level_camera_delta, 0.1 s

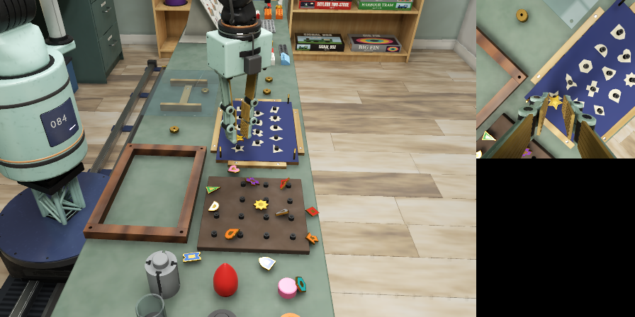R 1 526 826, -1 100 -1, 84 1 55, 28. Base. Camera 589, 0 60 80, 100 0 0

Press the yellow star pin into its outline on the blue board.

R499501500500501499472 B500500500
